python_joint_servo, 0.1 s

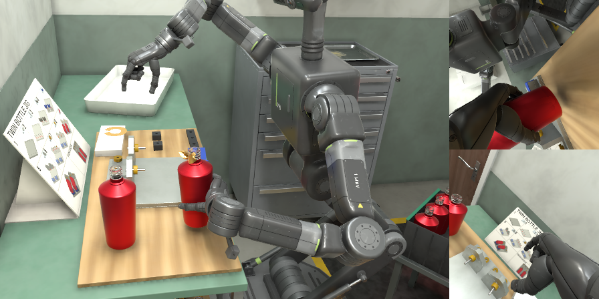R joints 132 34 -107 111 74 -62 71, 514 -63 306, 20 5 -98, 95 23 21, 45, tips 15 6 125, 15 88 126, 7 44 75, -10 40 66, -21 39 59. L joints 8 53 0 107 125 -81 -150, 390 229 108, 59 -72 -35, 77 63 0, 69, tips 18 -2 126, 20 -86 125, 4 -86 125, -13 -85 122, -27 -101 104. Torso joints 249. Base. Camera 554 1194 762, -21 -86 -46, -98 21 5
right.servo_j([2.299, 0.598, -1.866, 1.933, 1.298, -1.083, 1.235])
right.gripper.move(0.045)
right.move_thumb(0.015, 0.006, 0.125)
right.move_index(0.015, 0.088, 0.126)
right.move_middle(0.007, 0.044, 0.075)
right.move_ring(-0.010, 0.040, 0.066)
right.move_little(-0.021, 0.039, 0.059)
left.servo_j([0.144, 0.921, 0.007, 1.864, 2.190, -1.412, -2.613])
left.gripper.move(0.069)
left.move_thumb(0.018, -0.002, 0.126)
left.move_index(0.020, -0.086, 0.125)
left.move_middle(0.004, -0.086, 0.125)
left.move_ring(-0.013, -0.085, 0.122)
left.move_little(-0.027, -0.101, 0.104)
torso.move(0.249)
base.move(0.000, 0.000, 0.000)

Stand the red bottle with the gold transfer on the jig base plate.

right.servo_j([2.299, 0.597, -1.866, 1.933, 1.298, -1.083, 1.236])
right.gripper.move(0.067)
right.move_thumb(0.015, -0.011, 0.123)
right.move_index(0.015, 0.105, 0.124)
right.move_middle(0.007, 0.044, 0.074)
right.move_ring(-0.010, 0.041, 0.065)
right.move_little(-0.021, 0.039, 0.058)
left.servo_j([0.151, 0.886, -0.036, 1.972, 2.081, -1.228, -2.494])
left.gripper.move(0.055)
left.move_thumb(0.014, -0.055, 0.117)
left.move_index(0.020, -0.057, 0.121)
left.move_middle(0.005, -0.068, 0.121)
left.move_ring(-0.012, -0.076, 0.121)
left.move_little(-0.027, -0.099, 0.105)
